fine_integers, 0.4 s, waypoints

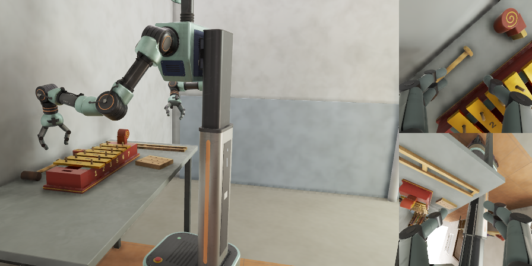R 301 -341 943, -35 59 -73, -69 -68 -22, 66, tips 0 -42 145, 12 41 146, -12 41 146. L 514 381 887, 8 -16 -98, -51 -85 10, 67, tips 0 42 146, 12 -42 146, -12 -42 147. Base. Camera -616 1338 1222, 40 -90 -20, -91 -41 2
30137,-34140,94283,-23959,8836,7802,6620,0,-4233,14548,1152,4073,14650,-1151,4121,14632,51418,38086,88687,28959,-7902,1801,6732,0,4250,14550,1152,-4202,14614,-1151,-4182,14667,0,0,0

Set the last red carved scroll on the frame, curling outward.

30136,-34170,94270,-23964,8843,7795,6761,0,-4284,14579,1151,4123,14649,-1152,4136,14630,54298,29489,88279,29616,-1278,2045,6747,0,4280,14552,1151,-4238,14616,-1151,-4218,14668,-31,12,-5
